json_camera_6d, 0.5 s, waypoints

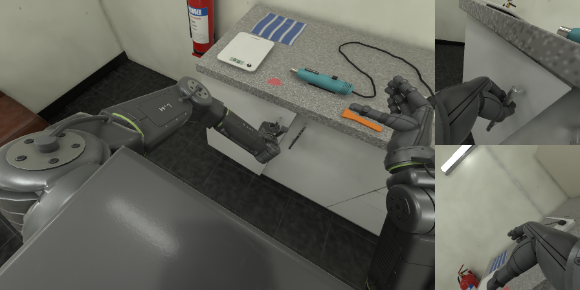R 296 -93 333, -48 -75 46, 86 -50 9, 81, tips 13 -10 103, 18 89 104, 3 90 105, -11 90 102, -24 88 86. L 245 -71 738, 77 -10 63, 54 63 -56, 0, tips 12 -36 103, 19 -41 105, 3 -42 104, -11 -54 102, -23 -40 92. Camera 1346, 0 -49 -87
{"right": {"position": [0.296, -0.093, 0.333], "rotation": [-0.166, -0.435, -0.885, 0.860, -0.503, 0.086], "gripper": 0.081, "thumb": [0.013, -0.010, 0.103], "index": [0.018, 0.089, 0.104], "middle": [0.003, 0.090, 0.105], "ring": [-0.011, 0.090, 0.102], "little": [-0.024, 0.088, 0.086]}, "left": {"position": [0.245, -0.071, 0.738], "rotation": [0.337, -0.770, -0.541, 0.538, 0.629, -0.561], "gripper": 0.000, "thumb": [0.012, -0.036, 0.103], "index": [0.019, -0.041, 0.105], "middle": [0.003, -0.042, 0.104], "ring": [-0.011, -0.054, 0.102], "little": [-0.023, -0.040, 0.092]}}

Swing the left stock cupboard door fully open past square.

{"right": {"position": [0.296, -0.093, 0.333], "rotation": [-0.168, -0.436, -0.884, 0.860, -0.503, 0.085], "gripper": 0.081, "thumb": [0.013, -0.010, 0.103], "index": [0.018, 0.089, 0.104], "middle": [0.003, 0.090, 0.105], "ring": [-0.011, 0.090, 0.102], "little": [-0.024, 0.088, 0.086]}, "left": {"position": [0.158, 0.003, 0.699], "rotation": [0.454, -0.686, -0.569, 0.338, 0.723, -0.602], "gripper": 0.000, "thumb": [0.016, -0.055, 0.094], "index": [0.016, -0.027, 0.098], "middle": [0.004, -0.038, 0.102], "ring": [-0.011, -0.051, 0.101], "little": [-0.023, -0.040, 0.092]}}
